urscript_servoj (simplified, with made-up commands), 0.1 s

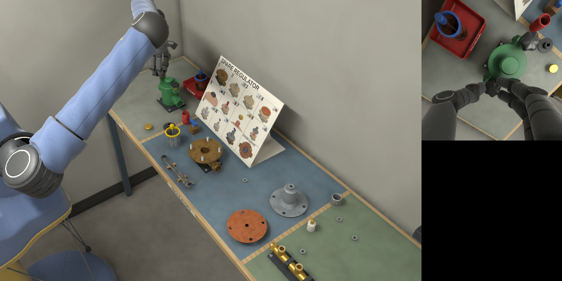R joints 117 0 -118 73 -72 34 -41, 864 125 154, 0 -1 -100, -92 -38 0, 20, tips 0 -22 175, 15 19 177, -15 23 177. Torso joints 566. Base. Camera -140 -1196 1233, 51 52 -68, 70 -72 -2
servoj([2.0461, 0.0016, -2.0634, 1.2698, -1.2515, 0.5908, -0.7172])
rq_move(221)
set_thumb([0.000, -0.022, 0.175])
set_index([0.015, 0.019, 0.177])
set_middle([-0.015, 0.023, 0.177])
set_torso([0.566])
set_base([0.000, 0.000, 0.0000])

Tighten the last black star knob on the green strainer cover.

servoj([2.0052, 0.0153, -1.9856, 1.2500, -1.3303, 0.5364, -0.3259])
rq_move(246)
set_thumb([0.000, 0.016, 0.154])
set_index([0.015, -0.009, 0.163])
set_middle([-0.015, -0.008, 0.163])
